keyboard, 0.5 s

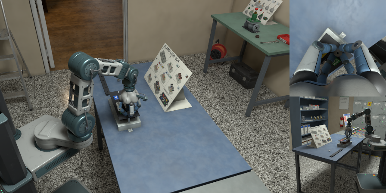R -54 932 1093, 0 100 0, -96 0 -28, 19, tips 0 -18 157, 19 0 156, 0 21 157, -20 0 157. Base. Camera 1045, 2 60 80, 100 -3 0

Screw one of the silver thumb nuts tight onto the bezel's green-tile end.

> a2 f5 x15 thumb 0 2 -2 index -4 0 -2 middle 0 -6 -3 ring 6 0 -4
